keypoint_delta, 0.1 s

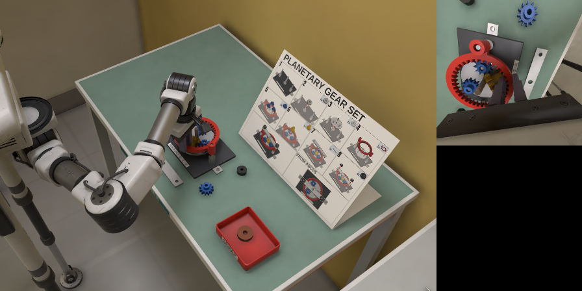R -91 1004 869, 0 100 -1, -51 -1 -86, 16. Base. Camera 1932, 0 76 65, 100 0 0

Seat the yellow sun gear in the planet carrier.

R497501501493500488509500515 B500500500
